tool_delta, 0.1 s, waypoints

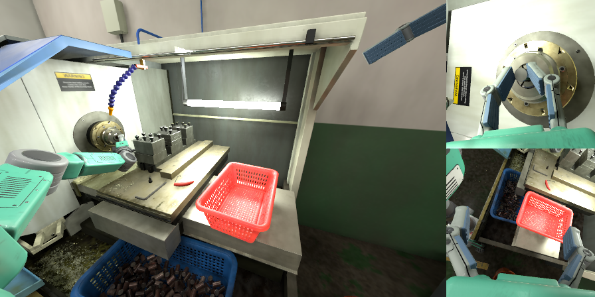R 220 -39 217, -73 65 21, 22 -7 97, 116. L -580 271 815, -51 -27 82, -10 96 26, 20. Base. Head 30 22. Camera 480, 0 38 93, 100 0 0

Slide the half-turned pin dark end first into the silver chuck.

R500500500500500500500 L497501504500500500480 B500500500 E501500
